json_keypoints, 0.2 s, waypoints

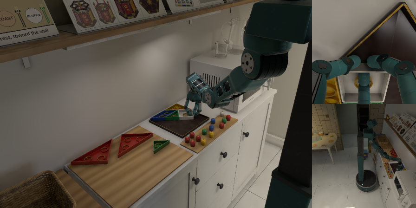R 592 -235 822, 3 8 -100, -41 91 6, 14, tips 0 -16 152, 13 7 152, -14 8 152. Base. Camera -306 685 1568, 71 -52 -47, -60 -80 -4
{"arm": {"points": [588.5, -244.5, 941.3, 599.5, -250.9, 820.8, 585.3, -219.9, 822.7], "thumb": [0.0, -15.6, 152.1], "index": [12.6, 7.3, 151.7], "middle": [-13.9, 8.0, 152.0]}, "base": [0.0, 0.0, 0.000]}

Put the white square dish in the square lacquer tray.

{"arm": {"points": [587.9, -244.7, 942.2, 599.9, -253.3, 821.5, 583.7, -217.7, 823.7], "thumb": [0.0, -18.0, 152.3], "index": [16.3, 9.7, 152.8], "middle": [-16.1, 9.4, 152.9]}, "base": [-0.1, 0.0, 0.001]}
